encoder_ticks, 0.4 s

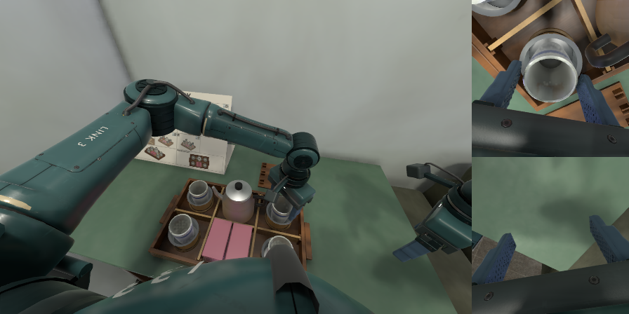R joints 104 79 -107 130 -90 86 5, 333 -310 153, 0 0 -100, 72 -70 0, 90. L joints 92 5 -105 92 91 -75 42, 396 -50 87, -1 0 -100, 71 71 -1, 68. Torso joints 375. Base. Camera 110 19 527, 71 17 -69, 24 -97 0
3227,2946,836,3527,1024,3023,2103,90,3091,2108,849,3097,3088,1200,2521,68,375,0,0,2048

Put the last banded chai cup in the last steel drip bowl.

3227,2946,836,3527,1024,3023,2103,90,3108,2116,866,3109,3104,1181,2522,68,375,0,0,2048
